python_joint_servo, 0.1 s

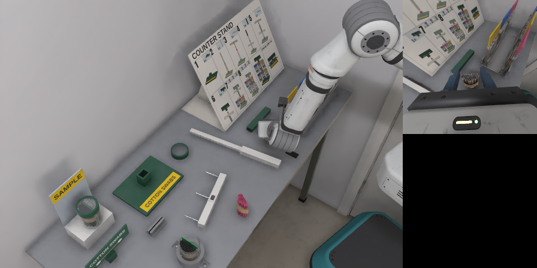R joints -50 54 112 99 -54 -18, 507 251 840, 63 -50 -59, -62 -79 0, 48. Torso joints 546. Camera -90 989 1827, 53 -40 -75, -61 -79 -1
arm.servo_j([-0.870, 0.939, 1.950, 1.720, -0.950, -0.317])
arm.gripper.move(0.048)
torso.move(0.546)

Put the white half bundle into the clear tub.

arm.servo_j([-0.894, 0.908, 1.978, 1.674, -0.937, -0.322])
arm.gripper.move(0.042)
